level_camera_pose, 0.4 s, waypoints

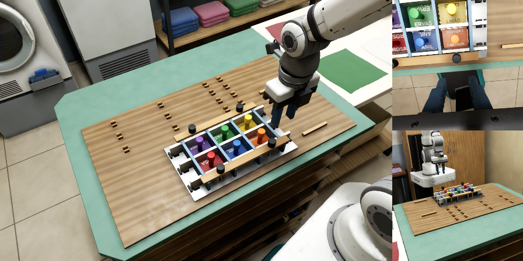R 185 524 472, 0 100 1, 88 -1 47, 34. Base. Camera 719, -4 77 64, 100 5 0
R546631368500600501588499547034 B500500500

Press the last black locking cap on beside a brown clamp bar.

R552614358500600501588499547034
